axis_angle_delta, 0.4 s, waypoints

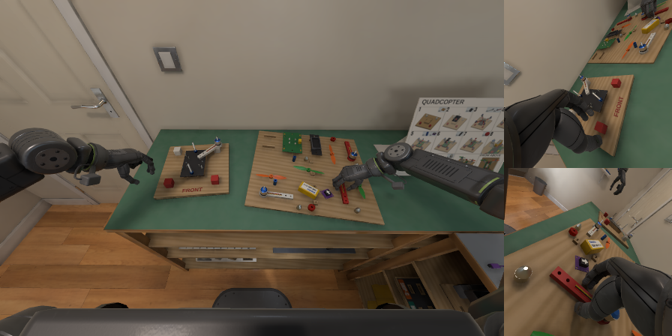R 486 -349 22, 0 3 -100, 14 99 3, 30, tips 12 18 104, 20 61 105, 6 61 105, -8 34 55, -18 33 50. L 429 320 172, 0 -1 -100, -86 50 0, 32, tips 13 -17 104, 20 -62 105, 6 -62 105, -9 -34 55, -18 -33 50. Base. Head 0 50. Camera 130 0 564, 64 0 -77, 0 -100 0

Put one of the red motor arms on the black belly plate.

right position: 0.0 0.0 -0.1; rotation: -0.75 -0.56 -0.35 0.1; gripper: 1.6; thumb: 0.0 0.8 0.0; index: 0.0 -0.5 0.0; middle: 0.0 -0.6 0.0; ring: 0.0 0.0 0.0; little: 0.0 0.0 0.0
left position: 0.0 0.0 0.0; rotation: -0.98 0.13 -0.11 0.1; gripper: 3.2; thumb: 0.0 -0.1 0.0; index: 0.0 0.1 0.0; middle: 0.0 0.0 0.0; ring: 0.0 0.0 -0.1; little: 0.0 0.0 0.0
base: 0.0 0.0 0.0
